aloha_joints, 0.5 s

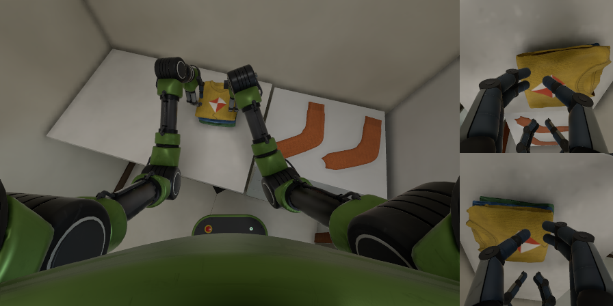R joints -22 20 98 -11 -76 -158, 612 -13 904, 5 10 -99, -100 -1 -5, 18, tips 0 -18 145, 12 17 146, -12 18 146. L joints -5 21 97 16 -78 168, 639 129 905, 1 -11 -99, 93 -36 5, 19, tips 0 18 146, 12 -17 147, -12 -18 147. Torso joints 590. Base. Camera 94 0 1572, 40 0 -92, 0 -100 0
[-0.085, 0.366, 1.698, 0.276, -1.354, 2.928, 0.15, 0.000, 0.018, 0.146, 0.012, -0.017, 0.147, -0.012, -0.018, 0.147, -0.391, 0.351, 1.719, -0.190, -1.332, -2.753, 0.15, 0.000, -0.018, 0.145, 0.012, 0.017, 0.146, -0.012, 0.018, 0.146, 0.590, 0.000, 0.000, 0.000]

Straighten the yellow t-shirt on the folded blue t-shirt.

[-0.076, 0.354, 1.733, 0.281, -1.370, 2.925, 0.20, 0.000, 0.021, 0.146, 0.012, -0.020, 0.147, -0.012, -0.021, 0.147, -0.388, 0.337, 1.756, -0.189, -1.347, -2.760, 0.20, 0.000, -0.022, 0.145, 0.012, 0.020, 0.146, -0.012, 0.021, 0.146, 0.590, 0.000, 0.000, 0.000]
